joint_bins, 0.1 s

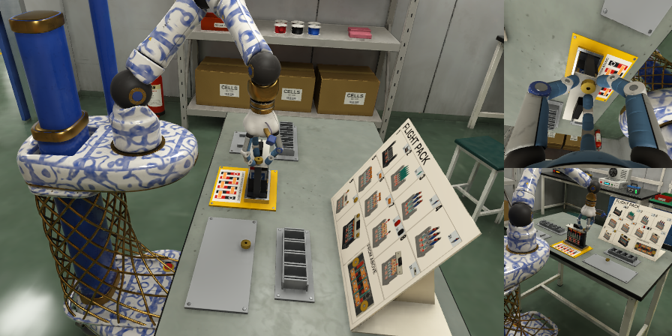R joints -36 39 -76 115 47 68 131, 428 -120 139, 0 11 -99, -98 22 3, 31, tips 0 -24 147, 20 12 146, -20 12 147. Torso joints 527. Base. Camera 439 -1007 658, -3 85 -53, 100 6 4

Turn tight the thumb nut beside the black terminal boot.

126 126 125 127 125 130 129 56 128 128 128 128 128 128 128 128 128 128 128 128 128
